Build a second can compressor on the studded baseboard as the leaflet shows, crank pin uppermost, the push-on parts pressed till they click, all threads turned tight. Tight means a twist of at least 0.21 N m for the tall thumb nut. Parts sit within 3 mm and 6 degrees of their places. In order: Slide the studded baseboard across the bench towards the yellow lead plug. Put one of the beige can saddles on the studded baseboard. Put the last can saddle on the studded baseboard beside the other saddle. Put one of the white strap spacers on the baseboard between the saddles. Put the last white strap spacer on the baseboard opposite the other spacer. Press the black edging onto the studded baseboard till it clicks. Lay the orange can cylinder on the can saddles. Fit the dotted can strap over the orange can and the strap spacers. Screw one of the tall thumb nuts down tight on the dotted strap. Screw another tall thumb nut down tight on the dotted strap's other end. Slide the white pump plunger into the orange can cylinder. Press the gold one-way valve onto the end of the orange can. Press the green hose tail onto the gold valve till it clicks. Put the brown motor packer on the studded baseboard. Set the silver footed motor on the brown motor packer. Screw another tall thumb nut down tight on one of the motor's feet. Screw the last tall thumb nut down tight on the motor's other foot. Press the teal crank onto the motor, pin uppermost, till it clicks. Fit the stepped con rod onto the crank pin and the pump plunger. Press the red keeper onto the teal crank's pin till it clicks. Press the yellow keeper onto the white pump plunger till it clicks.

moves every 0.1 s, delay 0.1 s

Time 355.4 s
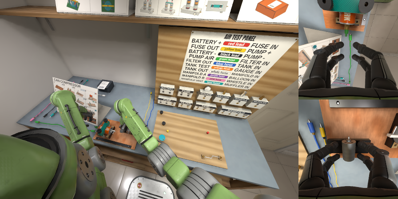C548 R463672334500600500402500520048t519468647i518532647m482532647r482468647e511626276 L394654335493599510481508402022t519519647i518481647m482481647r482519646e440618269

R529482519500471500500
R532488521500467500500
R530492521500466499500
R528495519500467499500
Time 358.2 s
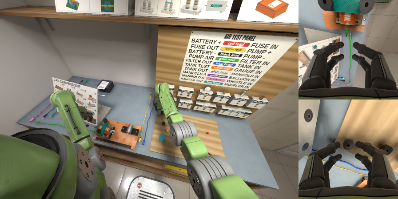C548 R517680373500600500527500404033t519475646i518524645m482524646r482476645e533613297 L394653334493599510481508402022t519519647i518481647m482481647r482519646e439618269

Rr500494502
Rt500502501i500499501m500498501r500501501
Rt500504500i500496500r500504500
Rt500505500m500495500r500505500
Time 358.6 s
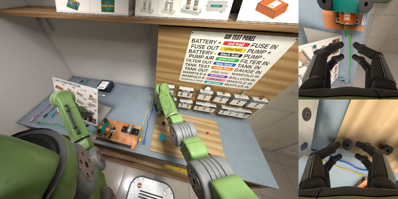C548 R518680373500600500527500404036t519474646i518526646m482526647r482475647e534613297 L394653335493599510481508402022t519519647i518481647m482481647r482519646e440618269

Rt500505500i500495500m500494500r500505500
R500499498t500505500i500496500m500494500r500505500
Rt500505500i500496500m500495500r500505500
Rt500499500i500501500m500494500r500505500
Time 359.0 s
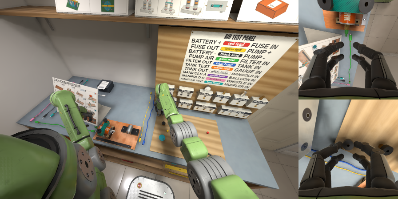C548 R517680373500600500527500404026t519480647i518521647m482518647r482481647e534613297 L394654335493599510481508402022t519519647i518481647m482481647r482519646e440618269

Rm500494500r500505500
Rm500494500r500505500
Rm500494500r500505500
Rm500494500r500505500
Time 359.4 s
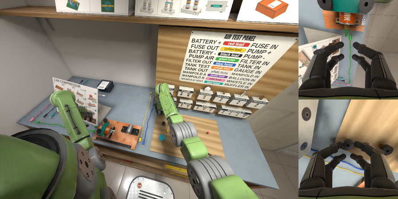C548 R517680373500600500527500404027t519479647i518522647m482512647r482487647e534613297 L394654335493599510481508402022t519519647i518481647m482481647r482519646e440618269

Rm500494500r500505500
Rr500505500
Rt500501499i500499499m500498499r500501499
Rt500506498i500492498m500492496r500507497
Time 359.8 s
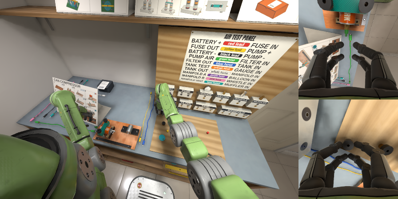C548 R517680373500600500527500404027t519479647i518522647m482506647r482492647e534613297 L394653335493599510481508402022t519519647i518481647m482481647r482519646e440618269

Rt500502500i500498500m500498499r500504499
Ri500499500m500497499r500502499
Rt500504498i500492497m500491496r500508496
Rt500509496i500486495m500485492r500514493
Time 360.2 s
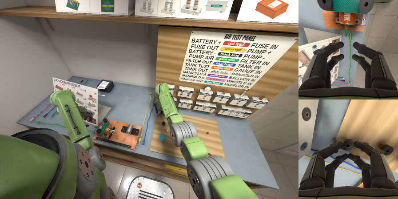C548 R517680373500600500527500404025t519480647i518521647m482506647r482492647e534613297 L394654335493599510481508402022t519519647i518481647m482481647r482519646e440618269

Rt500511496i500484494m500483491r500516492
Ri500485495r500516492
hold
hold
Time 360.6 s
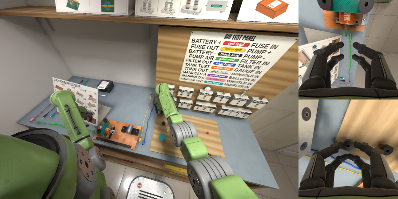C548 R517680373500600500527500404022t519481646i518519646m482504646r482493646e534613297 L394654335493599510481508402022t519519647i518481647m482481647r482519646e440618269

R503485497 L512495508499509500500t500495500i500506500m500505500r500495500e499502508
R506472494500499500500e501498499 L526492518498518500500e500500513
R516466486500497500500 L541491523497527500500t500495500i500506500m500505500r500495500
R527468476500496500500 L552493523496532500500t500495500i500506500m500505500r500495500
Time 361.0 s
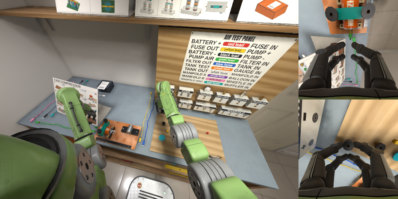C548 R519673372500600500528500404022t519481646i518519646m482504646r482493646e534614296 L401652340494599509465506407013t519514647i518486647m482485647r482515647e440619271

R536473469500495500500 L558493520497535500500t500495500i500506500m500505500r500495500
R541479464499494500500 L560493516497536499500t500495500i500506500m500505500r500495500
R544486462498494500500 L561495513497535498500t500495500i500506500m500505500r500495500
R544490461498494500500 L561495511498535498500t500495500m500505500r500495500
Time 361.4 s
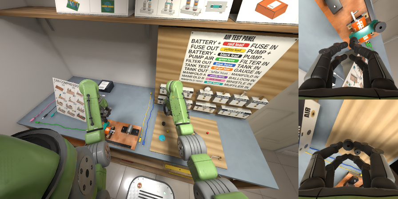C548 R534663359499600501535502407022t519481646i518519646m482504646r482493646e541619285 L424650348498600505423502436000t519508647i518492647m482491647r482509647e444616275

R544493461499493499500 L561497508498535497500t500498499i500504498m500503499r500497499
R544495462499493499500e509502482 L561497504499535497500t500492496i500513494m500511495r500489495e514499507
R545497461498493499500e509504488 L562497501499536497500t500495498i500508497m500506498r500494498e514501507
R545498461499494500500 L562497499499535496500m500505498r500495498
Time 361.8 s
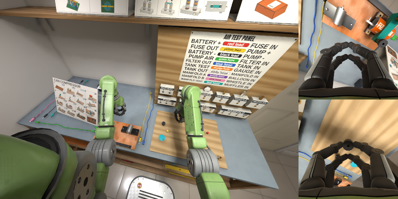C548 R552660344500600501544501410022t519481646i518519646m482504646r482493646e549622272 L450648352502600502402503482000t519506646i518495647m482494646r482506646e450614278

R544499461500494500500 L562497496499535496500m500505498r500495498
R543500462499495500500 L562497492500535496500t500496498
R536501468499496499500 L561497489501535496500i500506497m500505498r500495498
R526501476 L559498487501535495500
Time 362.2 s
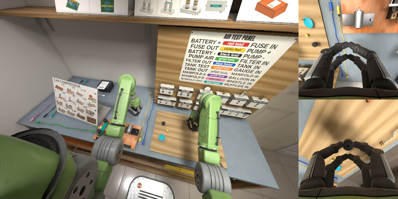C548 R569659328499600501551501414022t519481646i518519646m482504646r482493646e553624259 L477647350507600498406507533000t519506647i518494647m482494647r482506647e456613280

R514501487 L557498485501535495500t500497498
R505500496499499500500 L557499483501535494500
L555498480502535494500m500504498r500496498
L554498477502535494500e516499498
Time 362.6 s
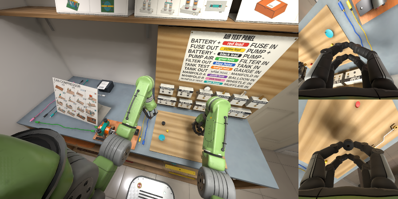C548 R575660324499600500553501415022t519481646i518519646m482504646r482493646e555624254 L501647344512599495435511575000t519507646i518495647m482494647r482506647e464613281

R499499498 L552499475503534494500e516499497
L547498475503532494500i500505498e515501498
L529499483502520496500e510502499
hold
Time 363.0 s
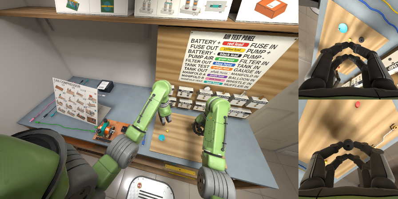C548 R575660324499600500553500415022t519481646i518519646m482504646r482493646e554624254 L522646334515598492478511597000t519507646i518495647m482494646r482506646e470613280

L500500499t500497498
L498499500500500499500
Li500504498
Lt500497499
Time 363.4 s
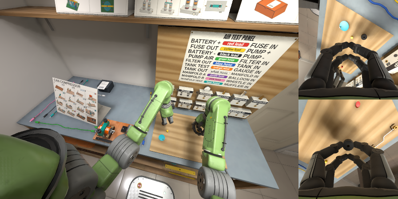C548 R575660324499600500553500415022t519481646i518519646m482504646r482493646e555624254 L524646333516598492481511598000t519507646i518495647m482494646r482506646e471613280

hold
Li500504498
hold
R498499500 L498500500
hold
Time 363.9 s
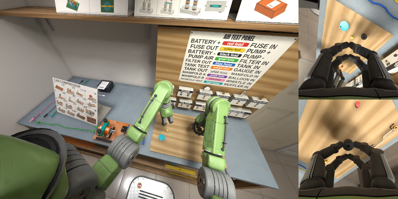C548 R575660324499600500553500415022t519481646i518519646m482504646r482493646e554624254 L523646333516598492481511597000t519507646i518494647m482494646r482506646e471613280

Lm500503498r500497498
Re498484494
Lt500498499
B500502500
L499499499 B499507500
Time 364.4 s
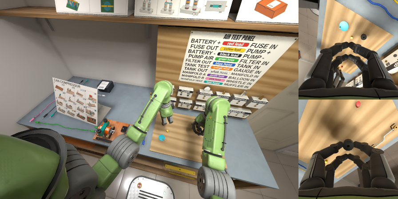C548 R574660324499600500553500415022t519481646i518519646m482504646r482493646e554624254 L523646333516598492481511597000t519507646i518494647m482493646r482507646e471613280

B498514500
R497499499 B497522500
B496530500
B494537500
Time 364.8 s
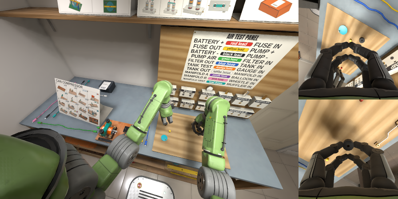C548 R573660324499600500553501415022t519481646i518519646m482504646r482493646e554624254 L522646334516598492481511597000t519507646i518495647m482493646r482507646e471613280

B493543501
B493549501
B493554500
B492559500
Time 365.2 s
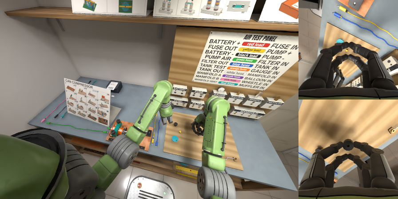C548 R574660324499600500553500415022t519481646i518519646m482504646r482493646e557624254 L523646334516598492481511597000t519507646i518495647m482493646r482507646e473613280

B491563501
B490566501
B490568500
B490569500
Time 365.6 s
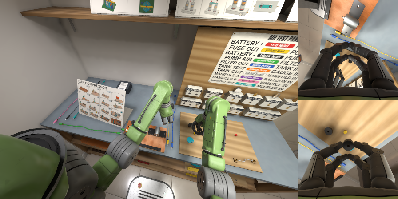C548 R574660324499600500553500415022t519481646i518519646m482504646r482493646e558624254 L523646333516598492481511597000t519507646i518495647m482493646r482507646e474613279

B490570500
Li500503498 B490569501
B490568501
B491566501
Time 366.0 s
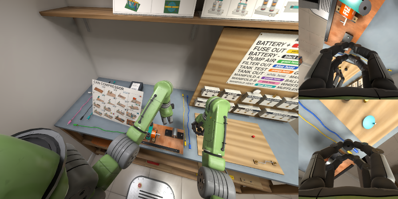C548 R574660324499600500553500415022t519481646i518519646m482504646r482493646e558624254 L523646333517598492481511597000t519507646i518494646m482493646r482507646e475613280

B491563500
B492559500
B492555500
B493549501
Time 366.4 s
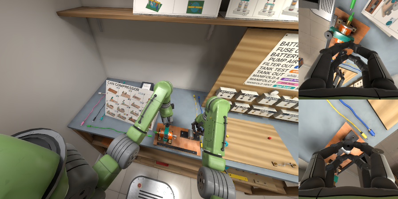C548 R575660324500600500553500415022t519481646i518519646m482504646r482493646e558624254 L523646333517598492481511597000t519507646i518494646m482493646r482507646e475613280

B494543500
B495536500
B496530500
B497522501
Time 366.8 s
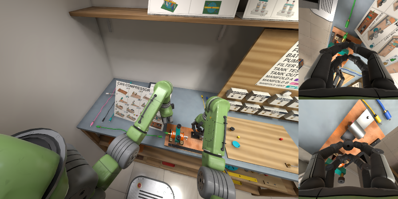C548 R575660324500600500553500415022t519481646i518519646m482504646r482493646e557624254 L524646333517598492481511597000t519507646i518494646m482493646r482507646e474613280

B498514500
B499507500
hold
hold
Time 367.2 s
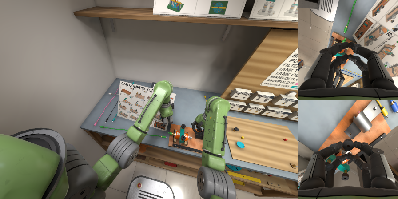C548 R575660324500600500553500415022t519481646i518519646m482504646r482493646e556624254 L524646333517598492481511597000t519507646i518494646m482493646r482507646e472613280

hold
hold
hold
R502512498 L509497491501502499500
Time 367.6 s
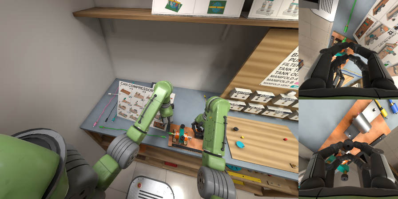C548 R574660324499600500553500415022t519481646i518519646m482504646r482493646e554624254 L523646333516598492481511597000t519507646i518494646m482493646r482507646e471613280

R507523498e501510497 L521495481502503498500
R507519498500501500500 L533495473504505497500
L539496469505507495500i500504499e509505488
L541498467505509495500
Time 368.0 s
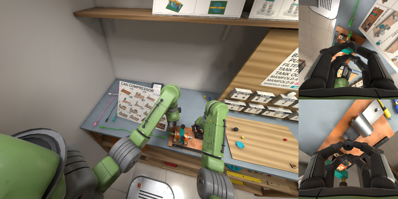C548 R577667324499600500552500415022t519481646i518519646m482504646r482493646e555627253 L534645326519598495487507599000t519507646i518494646m482493646r482507646e473615277

L539502467505509495500
L532511473505507495500i500504498
L523520481504504496500
L512523490
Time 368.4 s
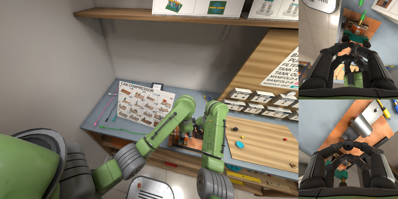C548 R577667324499600500552500415022t519481646i518519646m482504646r482493646e555627254 L549648314525597500498501600000t519507646i518494646m482493646r482507646e477619273

L503521496500501499500
L499515499
L498509500
L498508500t500495498i500508497m500508497r500492497
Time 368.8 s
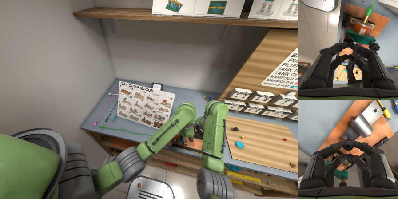C548 R577667324499600500552500415022t519481646i518519646m482504646r482493646e555627254 L552655312526597500499500600000t519507646i518494646m482493646r482507646e477624271

L498509500t500488494i500518491m500517491r500483491
Lt500482491i500526486m500525486r500475486
L498509500i500526486
hold
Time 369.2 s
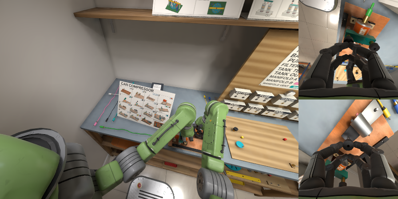C548 R577667324499600500552500415022t519481646i518519646m482504646r482493646e555627254 L552655313526597501499499600000t519505645i518495645m482495645r482505645e478624272

hold
hold
Lt500483492
L498509499i500526486
L498510499
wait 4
R500501500
R501503500
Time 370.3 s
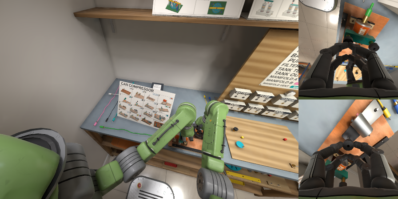C548 R577667324499600500552500415022t519481646i518519646m482504646r482493646e555627254 L552655313526597501499499600000t518504645i518495645m482495645r482505645e478624272

R501505501
R501505501
R501505500
R500505500
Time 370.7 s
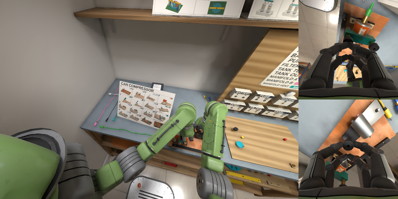C548 R577669325499600500552500415022t519481646i518519646m482504646r482493646e555628255 L552655313526597501499499600000t518504645i518495645m482495645r482505645e478624271

R499505500
R500505500
R500504500
R500504500
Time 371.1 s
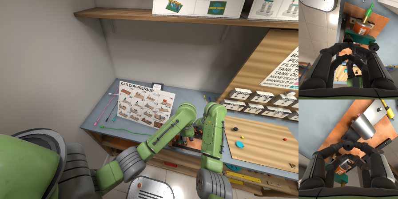C548 R577671325499600500552500415022t519481646i518519646m482504646r482493646e555629254 L552655313526597501499499600000t518504645i518495645m482495645r482505645e478624271

R499505500
R500505500
R500505499
R500500500
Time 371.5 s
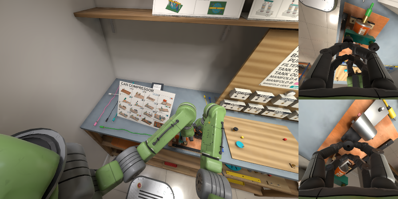C548 R577673325500600500552501415022t519482646i518519646m482504646r482493646e555630254 L552655313526597501499499600000t518504645i518495645m482495645r482505645e478624272

hold
hold
hold
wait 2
R499500500500505500500t500512496i501483494m500481490r500519491
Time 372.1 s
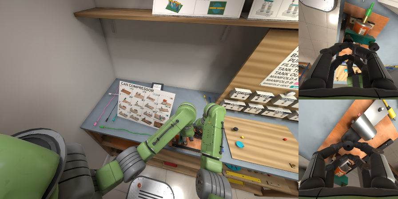C548 R577672325500600500552500415022t519481646i518519646m482504646r482493646e555630254 L552655313526597501499499600000t518504645i518495645m482495645r482505645e478624272

R499500501500513500500t500518492i501475489m500473484r500526485 L498511499
R499501503500523500500t500519492i501474489m500473483r500527484
R498501505500530500500i501474489m500472483r500528484
R498500504499528500500
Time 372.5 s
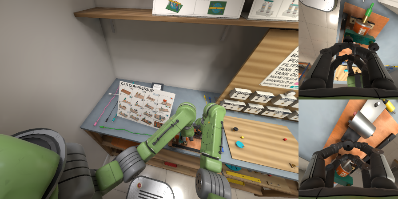C548 R577672325500600500536501407021t519482646i518519646m482504646r482494646e555631255 L552655313526597501499499600000t518504645i518495645m482495645r482505645e478624272

R499500503499522500500
R500501503500519500500
R500500503500519500500
R499500503500519501500i501473488
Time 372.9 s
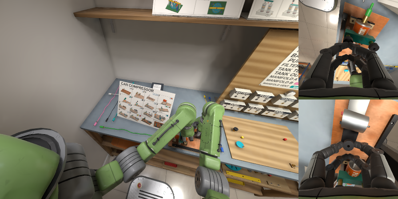C548 R577672327500600500501500400021t519482646i518519646m482504646r482494646e555632257 L552655313526597501499499600000t518504645i518495645m482495645r482505645e478624272

R499501504500521500500e501500503
R501501505500533500500e501499504
R502500507500547500500e502499505
R504500508500555500500e503501507
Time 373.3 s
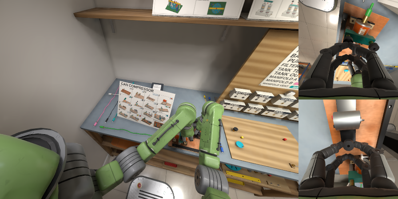C548 R577673329500600500465500406021t519482646i518519646m482504646r482494646e556633259 L552656313526597501499499600000t518504645i518495645m482495645r482505645e478625272

R506501507500556500500e503501507
R507500506500556500500
R508500504500556500500e504501504
R509500503500557500500e504500502
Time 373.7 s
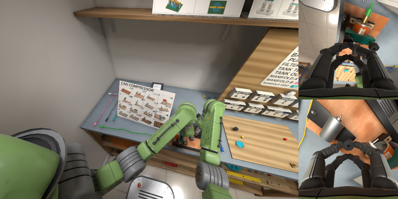C548 R579672331500600500408500460021t519482646i518519646m482504646r482494646e557632262 L552655314526597501499499600000t518504645i518495645m482495645r482505645e478624272

R509500501500555500500e503502502 Le497504498
R507500500500543499500e503501500
R505500500500530499500e501499499
R503500501500516500500
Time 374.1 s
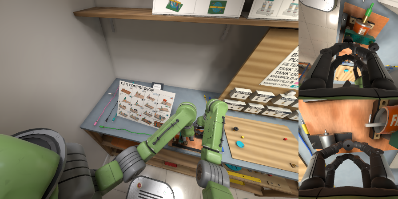C548 R583672331500600500406500533021t519482646i518519646m482504646r482494646e559632262 L552655313526597501499499600000t518504645i518495645m482495645r482505645e478624272

hold
hold
R500500501500500500500
hold
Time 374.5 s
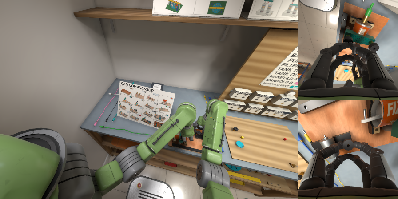C548 R583672331499600499412500547021t519482646i518519646m482504646r482494646e559632262 L552655314526597501499499600000t518504645i518495645m482495645r482505645e478624272

hold
R500500501i501474488
Rt499516493i501477490m500476485r500524486
R500500501500498500500t500507497i501490497m500489495r500511495
R500500502501495499500t500499500i500500501m500501500r500499500
R500500502501491499500t500499500i500501500m500502500r500498500
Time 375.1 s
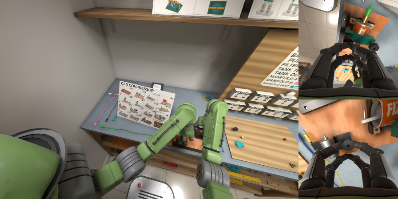C548 R583672331499600499411500546021t519482646i518519646m482504646r482494646e559632262 L552655313526597501499499600000t518504645i518495645m482495645r482505645e478624272

R499500502500487500500t500499500i500502500m500503500r500497500
R497501502500478500500t500498500i500502500r500497500
R495500501500469500500t500496500i500504500m500505500r500495500
R494500500500459500500t500494500i500507500m500512500r500488500
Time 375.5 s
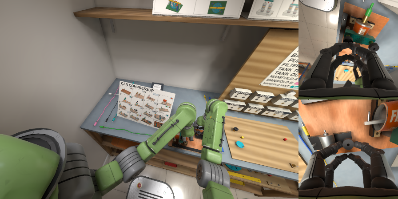C548 R582672331500600499404500528026t519479646i518521646m482507646r482490646e559632262 L552655313526597501499499600000t518504645i518495645m482495645r482505645e478624271

R492500499501450500500i500505500m500516500r500487500
R492500498501445500500t499499500i500501500
R492500496500444500500t499502500i500498500
R493499495500444500500i500497500
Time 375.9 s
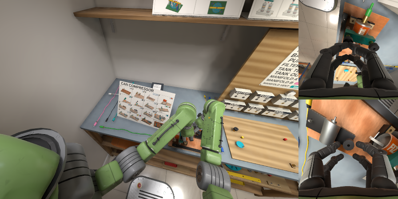C548 R580673331500600500408500460037t519474646i518527646m482521646r482478646e557629260 L552655313526597501499499600000t518504645i518495645m482495645r482505645e478624271

R494500494500444500500
R496500492500444500500t500500501
R497500491500444500500
R499500491500444500500
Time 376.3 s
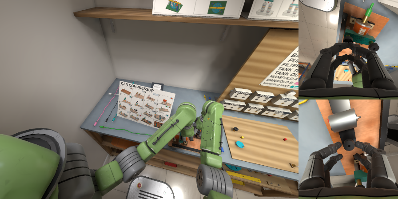C548 R577672329500600500466500406032t518476646i518524646m482524647r482476646e556626257 L552655313526597501499499600000t518504645i518495645m482495645r482505645e478624271

R500500492500444500500
R502500492500444500500
R504500493500444500500
R506500494500444500500
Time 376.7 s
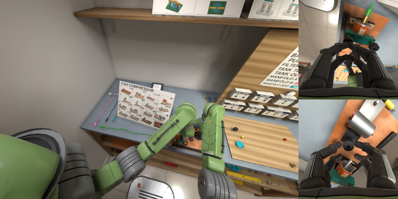C548 R577672325500600500546500411032t518476647i518524646m482524647r482476646e555623253 L552655313526597501499499600000t518504645i518495645m482495645r482505645e478624272

R507500495500444500500
R506500496500454500500
R504500498500468500500e501501499 Le497504498
R502500499500482500500e501503500
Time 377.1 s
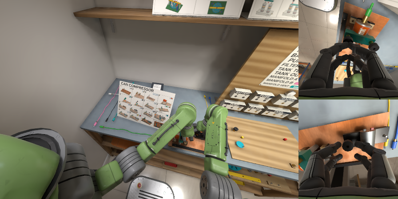C548 R580672323500600500595500468032t518476647i518524646m482524647r482476646e555619251 L552655313526597501499499600000t518504645i518495645m482495645r482505645e478624272

hold
hold
R500500500
hold
